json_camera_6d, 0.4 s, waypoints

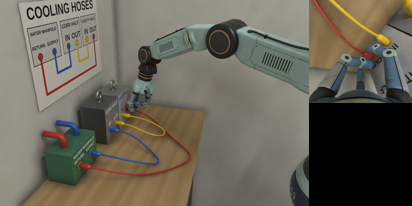R -75 27 1163, -23 86 46, -94 -32 11, 32, tips 0 23 116, 21 12 146, -21 12 146. Base. Camera 565, 0 -91 -41
{"arm": {"position": [-0.075, 0.027, 1.163], "rotation": [-0.242, 0.407, -0.881, -0.942, -0.317, 0.113], "gripper": 0.032, "thumb": [0.000, 0.023, 0.116], "index": [0.021, 0.012, 0.146], "middle": [-0.021, 0.012, 0.146]}, "base": [0.000, 0.000, 0.000]}

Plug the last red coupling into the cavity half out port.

{"arm": {"position": [-0.075, 0.029, 1.163], "rotation": [-0.242, 0.407, -0.881, -0.942, -0.317, 0.112], "gripper": 0.033, "thumb": [0.000, 0.023, 0.116], "index": [0.022, 0.013, 0.146], "middle": [-0.022, 0.013, 0.146]}, "base": [0.000, 0.000, 0.000]}
